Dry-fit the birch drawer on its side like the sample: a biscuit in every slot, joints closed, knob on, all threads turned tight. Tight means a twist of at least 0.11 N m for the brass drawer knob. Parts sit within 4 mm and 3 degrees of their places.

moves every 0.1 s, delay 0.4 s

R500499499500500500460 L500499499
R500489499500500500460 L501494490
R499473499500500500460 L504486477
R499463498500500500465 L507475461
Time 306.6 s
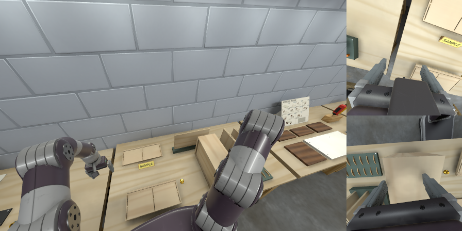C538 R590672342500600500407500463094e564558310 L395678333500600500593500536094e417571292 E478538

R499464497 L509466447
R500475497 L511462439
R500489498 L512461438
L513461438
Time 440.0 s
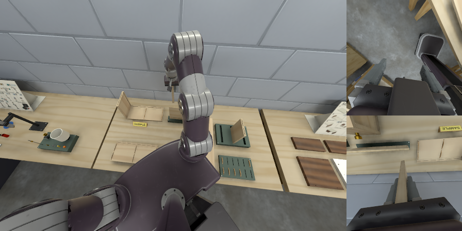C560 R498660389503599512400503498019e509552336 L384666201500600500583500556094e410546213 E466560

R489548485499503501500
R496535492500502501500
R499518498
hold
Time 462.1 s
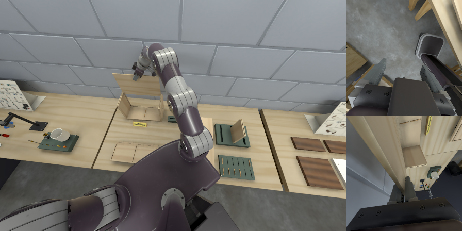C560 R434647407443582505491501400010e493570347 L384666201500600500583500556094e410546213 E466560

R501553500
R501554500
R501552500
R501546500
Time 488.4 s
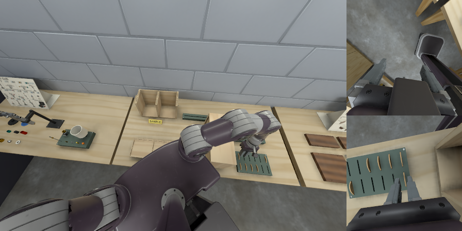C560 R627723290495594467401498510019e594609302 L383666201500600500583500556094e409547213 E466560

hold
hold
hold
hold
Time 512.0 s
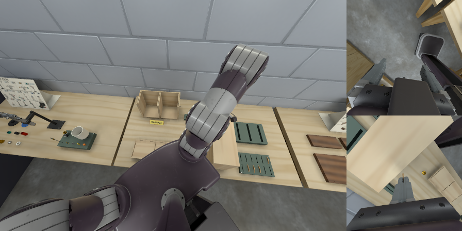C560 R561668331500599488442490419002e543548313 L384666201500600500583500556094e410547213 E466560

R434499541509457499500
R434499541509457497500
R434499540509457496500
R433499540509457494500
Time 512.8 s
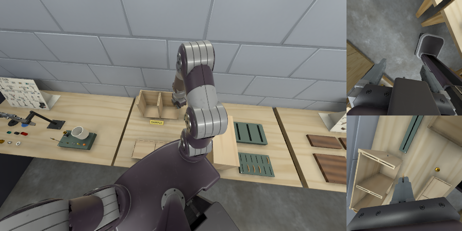C560 R508668364502599514558510419002e514550322 L384666201500600500583500556094e410547213 E466560

R431498527506474493500
R429498520505483495500
R428499513503490498500
R430499507502495500500
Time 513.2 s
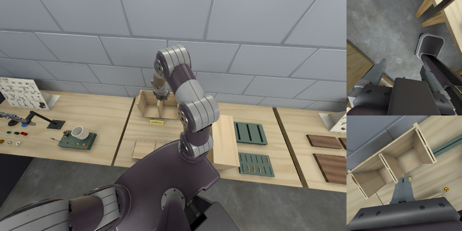C560 R481668380503596526593506465002e499557327 L384666201500600500583500556094e410547213 E466560

R438501504
R454508502
R471517501
R486525501
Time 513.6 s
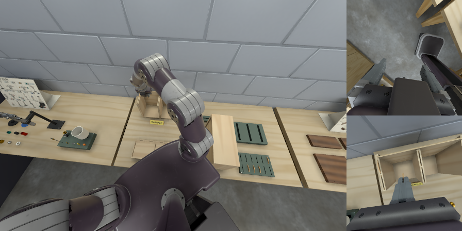C560 R452667389504594533600499490002e484566330 L384666201500600500583500556094e410547213 E466560

R495526501
R500517501
R501506500
R501500500500500500500
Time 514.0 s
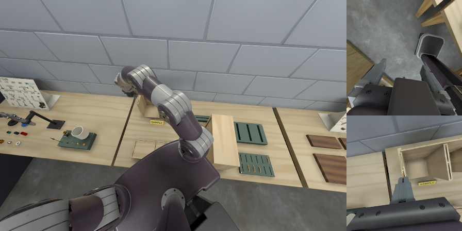C560 R432671390503594534600499492002e473578331 L384667201500600500583500556094e411547213 E466560

hold
hold
hold
hold
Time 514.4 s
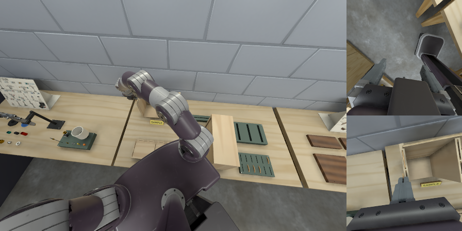C560 R430679390503594534600500492002e470583332 L384666201500600500583500556094e410547213 E466560

R503499499
R504499499
hold
hold
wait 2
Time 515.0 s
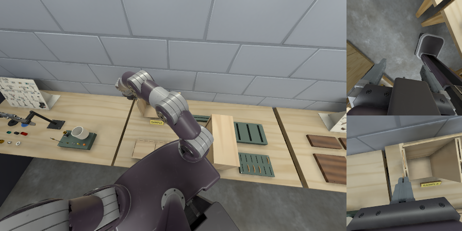C560 R430679390503594534600500492002e470583332 L384666201500600500583500556094e410547213 E466560

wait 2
R503500500
R505503501499500501500
R506506502
R505507501
R502508500
R501511500
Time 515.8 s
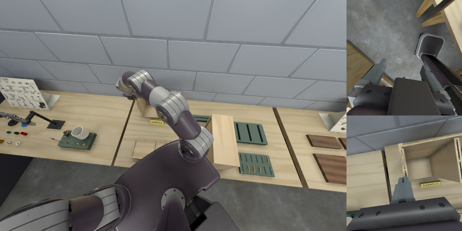C560 R431679390503594534600500492002e471583332 L384666201500600500583500556094e410547213 E466560

R501513499
R501514499
R501512500
R502512500
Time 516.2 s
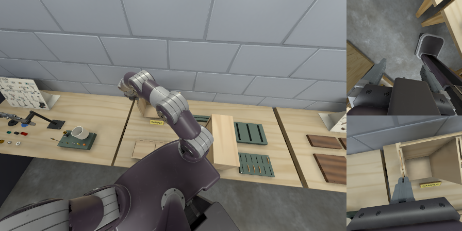C560 R432682391502594533600500492002e471585333 L384666201500600500583500556094e410547213 E466560

hold
R502513500
hold
hold
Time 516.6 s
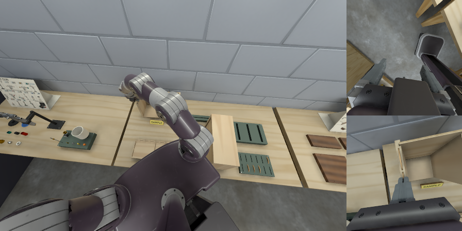C560 R431685392502594533600501492002e470588335 L384667201500600500583500556094e410547214 E466560

hold
hold
R503509499
R503506499
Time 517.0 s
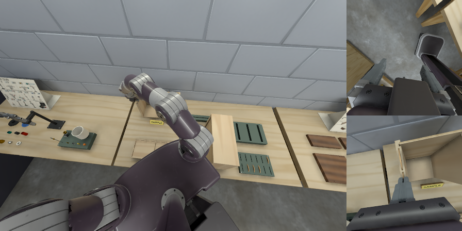C560 R431685392502594534600501492002e469588335 L384667201500600500583500556094e409547214 E466560

R504504499
R505502499
hold
R504501499
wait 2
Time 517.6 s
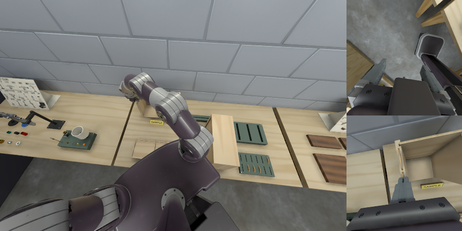C560 R432685391502594534600501492002e470587334 L384666201500600500583500556094e410547213 E466560

R503501499500500499516
hold
hold
hold
R502497500
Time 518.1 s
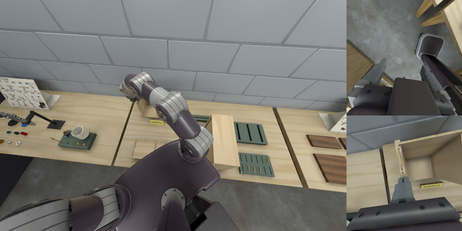C560 R433685391502594533600501492002e471587334 L384666201500600500583500556094e410547213 E466560

R502485499500501501500
R505473497499502501500
R515470492499505502500
R528475485498510503500
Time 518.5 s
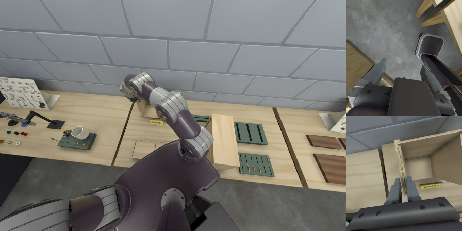C560 R433686391503594533600500492018e471587333 L384666201500600500583500556094e410547213 E466560

R543480476496516505500
R555484469495521507500
R563488464495524507500
R566490462494525507500
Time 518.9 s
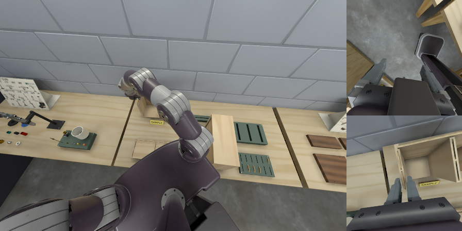C560 R435677389502595533599501489018e473579332 L384666201500600500583500556094e411547213 E466560

R567493461494525506500
R567496462494525505500
R567498461494526505500
R566500462493526505500
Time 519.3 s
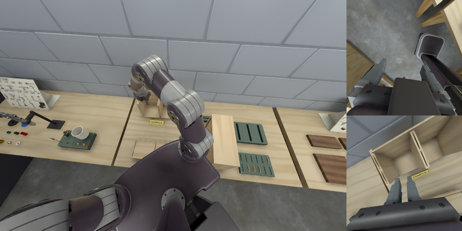C560 R455670378501596527592509463018e486563326 L384666201500600500583500556094e410547213 E466560

R566501461493526504500
R567501461494526503500
R567500462494526503500
R567500462493526502500
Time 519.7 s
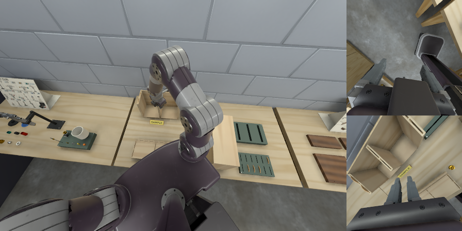C560 R482668362500598520572513432018e501552319 L384666201500600500583500556094e410547213 E466560

R566500462493526501500
R566499462494526501500
R567499462494526501500
R568500461494526500500
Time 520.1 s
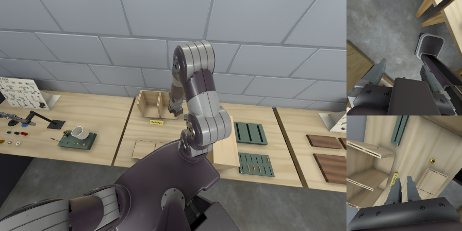C560 R509668346499599512542511410018e515546314 L384666201500600500583500556094e410547213 E466560

R567501460493526499500
R567500461493526498500
R567499462492526498500
R567499462492526497500
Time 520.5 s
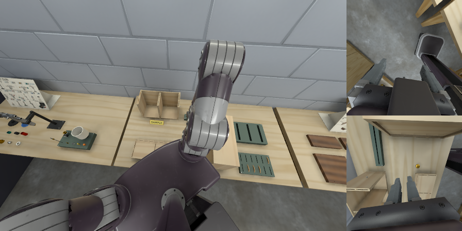C560 R535667331498600504506504400018e530543308 L384666201500600500583500556094e410547213 E466560

R567498461492526497500
R567498461492526496500
R566501462492526496500
R564505463492525496500
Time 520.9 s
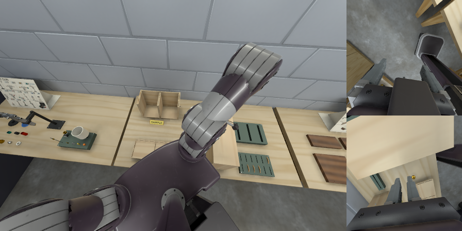C560 R562667315497600496469495405018e546544303 L384666201500600500583500556094e410547213 E466560

R560512466493525495500
R556521468493525494500
R551533470492526494500
R548542472492526494500
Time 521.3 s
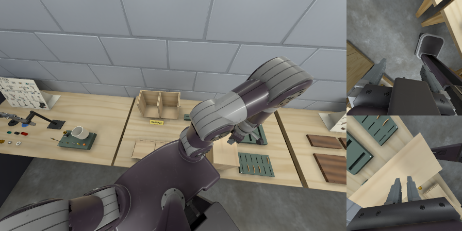C560 R589668299497599488437488423018e561548297 L384666201500600500583500556094e410547213 E466560

R544551475493525493500
R541556477493524492500
R539559477493525491500 L499500501
R538558478493524491500
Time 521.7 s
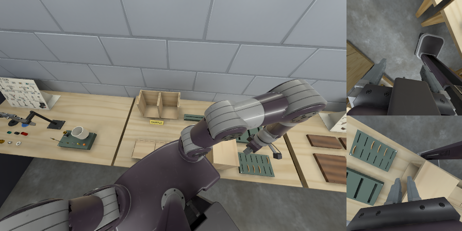C560 R612676285496598480413486452018e577561293 L384666201500600500583500556094e409547213 E466560

R533559481494520492500
R526557486495515493500
R514547492497509495500
R505535497
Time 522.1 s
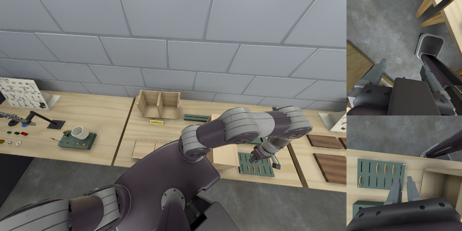C560 R630702274495596471401492492018e595593289 L383666201500600500583500556094e409547213 E466560

R501519499
hold
hold
hold
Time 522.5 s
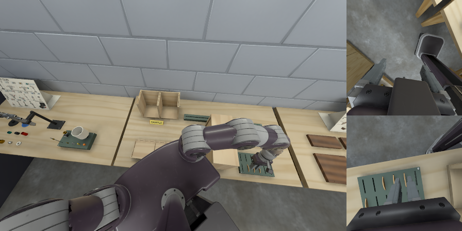C560 R638722269495594467401498510018e597613288 L383666201500600500583500556094e409547214 E466560

hold
hold
R498499501
R497499501
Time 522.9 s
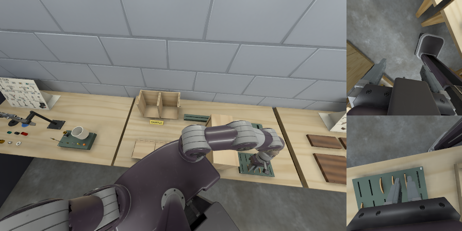C560 R639727269496594466401499511018e598618288 L383666201500600500583500556094e409547213 E466560

hold
hold
hold
R498509502
R498517503500500501500
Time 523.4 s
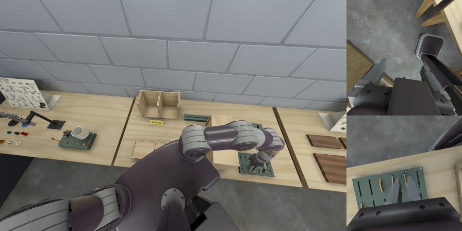C560 R639727269496594466401500511018e598617288 L383666201500600500583500556094e409547213 E466560

R498516503
R499510501
hold
hold
hold
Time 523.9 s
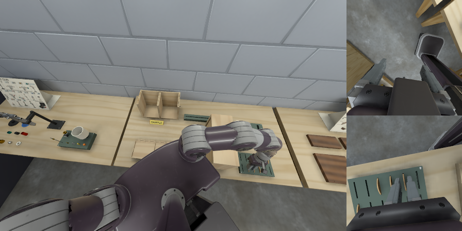C560 R638730269495594466401499511018e597621288 L383666201500600500583500556094e409547214 E466560

R499500501500500500494
hold
hold
hold
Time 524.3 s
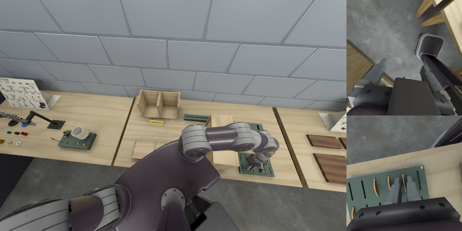C560 R638733269495594466401499511018e597624288 L383666201500600500583500556094e409547213 E466560

R499499500500500500488
hold
hold
hold
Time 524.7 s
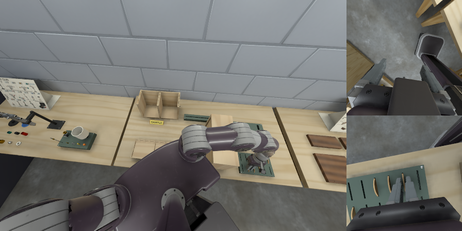C560 R638733270495594466401499511012e597625288 L383666201500600500583500556094e409547213 E466560

hold
hold
R499494501
R498486501
R497475501500499500500
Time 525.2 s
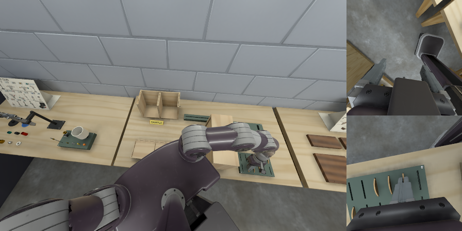C560 R638733269495594467401499511002e597625288 L383666201500600500583500556094e409547213 E466560

R495464503501497501500
R487451510503489503500
R479442517505482506500
R472438522506477508500
R469437524506475508500
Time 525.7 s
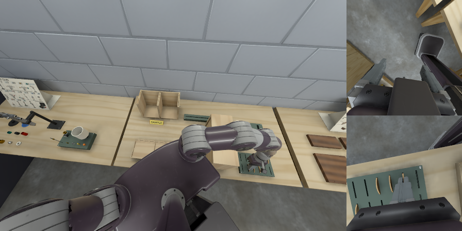C560 R638728270496594467401499510002e597619288 L383666201500600500583500556094e409547213 E466560

R469437525506474508500
R468439526506473508500
R466444527507473507500
R463452530507473506500
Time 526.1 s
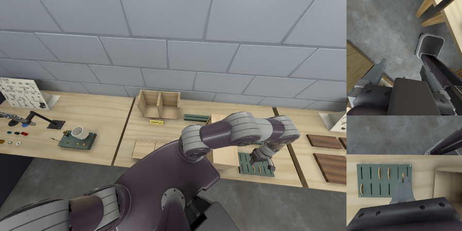C560 R631706276497596472401493487002e594592290 L383666201500600500583500556094e409547214 E466560

R458462534507473506500
R454473537507473505500
R449483541507473505500
R445491544507472504500
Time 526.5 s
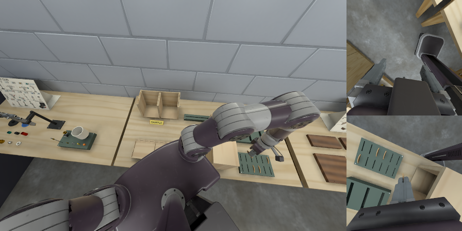C560 R618682286498598479414488451002e582566293 L383666201500600500583500556094e409547213 E466560

R443497546507472503500
R443500547507473502500
R441500548507473502500
R442500547507472502500
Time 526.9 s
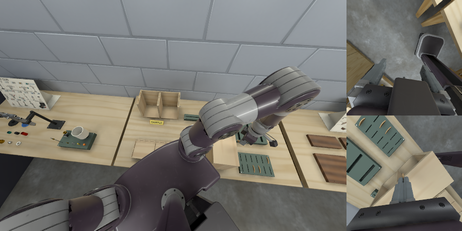C560 R598669303499599488444490418002e563550300 L383666201500600500583500556094e409547213 E466560

R442500547507472502500
R441500547507472501500
R441500547507472500500
R441499547507472500500
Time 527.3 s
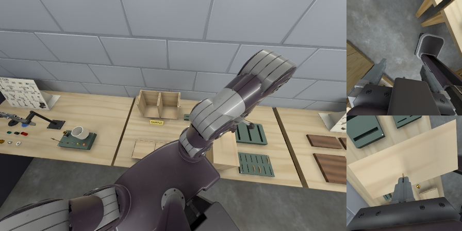C560 R577668320500600495475495403002e554547306 L384666201500600500583500556094e410547213 E466560

R442499547507472499500
R442498548507472498500
R441498548507472498500
R440498548507473498500
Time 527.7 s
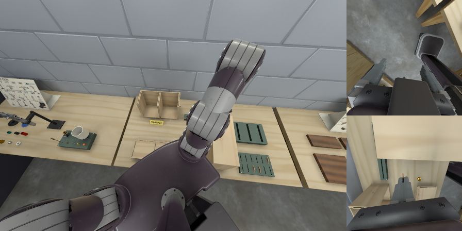C560 R553669339501600504514503401002e540546315 L384666201500600500583500556094e410547213 E466560

R440499548506473497500
R440499548506473496500
R440499548507472495500
R441498547507472494500
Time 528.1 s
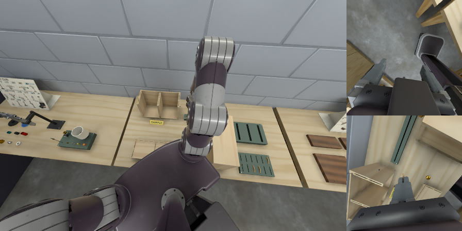C560 R530669358502599512552510415002e526548322 L384666201500600500583500556094e410547213 E466560

R441498547506473494500
R442498547506474494500
R447499543506476494500
R453500538506478494500
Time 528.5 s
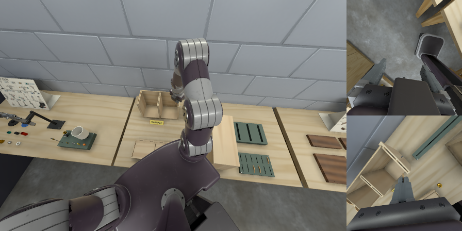C560 R506669377502598521580510442002e513553329 L384666201500600500583500556094e410547213 E466560

R466508528504484495500
R478517518503489497500
R490524509
R497525503
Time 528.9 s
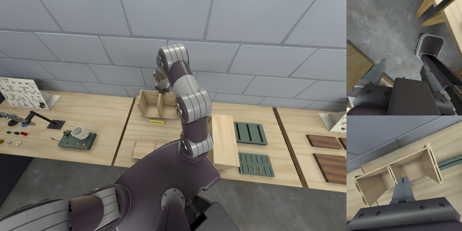C560 R483669396503596528597504475002e500561336 L384666201500600500583500556094e410547213 E466560

R500517500
hold
hold
hold
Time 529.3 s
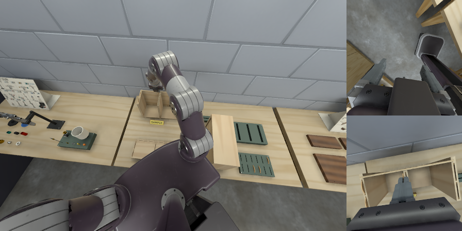C560 R473675404503595532600500491002e493570341 L384666201500600500583500556094e410547213 E466560

hold
hold
R502499500
hold
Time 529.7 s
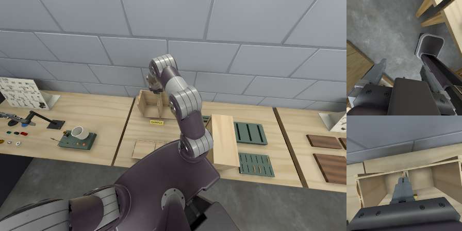C560 R473680404503594533600500492002e493574342 L384666201500600500583500556094e410547213 E466560

hold
hold
hold
hold
hold
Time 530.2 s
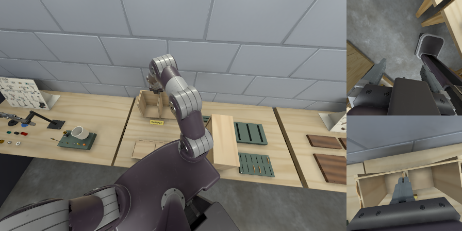C560 R473680404503594533600500492002e493573343 L384666201500600500583500556094e410547213 E466560

R503500498
R506503496
R506506495501499499500
R504507496
R502507499500500500500
R501510500
R501512500
R501512499
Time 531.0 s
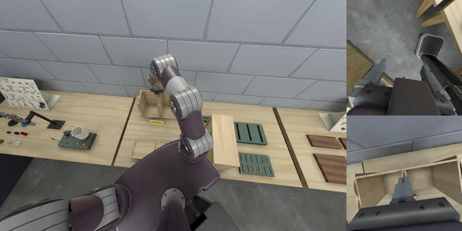C560 R474681403503594533600499492002e493574342 L384666201500600500583500556094e410547213 E466560

R502511499
hold
R503512499
hold
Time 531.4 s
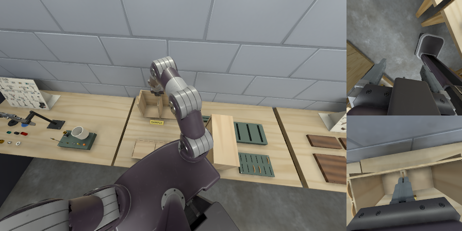C560 R474685403503594533600500492002e493577344 L384666201500600500583500556094e410547213 E466560

hold
hold
hold
hold
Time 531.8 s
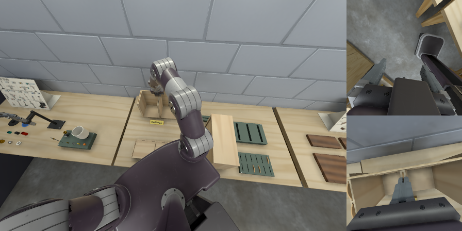C560 R474685404502594534600500492002e492578345 L384667201500600500583500556094e410547214 E466560

R503507499
R503503499499500499516
R502501499
R502501499499500500500
R502501499
R502499499
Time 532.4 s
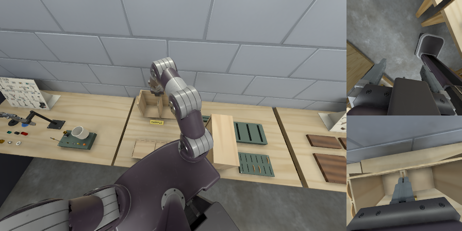C560 R474685404503594534600500492002e492577344 L384667201500600500583500556094e410547214 E466560

R500488499
R498476500499500501482
R489473503498499503500
R479478507496499507500
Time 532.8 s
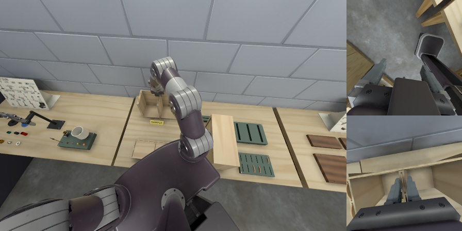C560 R474685403503594533600500492018e493577344 L384666201500600500583500556094e410547213 E466560

R463486513493499511500
R450492518491498515500
R443495519490498517500
R445496518490498517500
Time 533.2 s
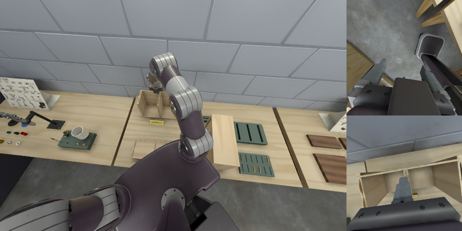C560 R471677404500595531600503493000e493572342 L384666201500600500583500556094e410547213 E466560

R458502514492498514500
R473511509495498510500
R486519505
R495521502499500503500
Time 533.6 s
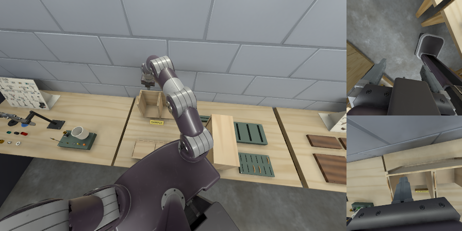C560 R451674411480596519597521493000e490578347 L384666201500600500583500556094e410547213 E466560

R500515500
hold
hold
hold
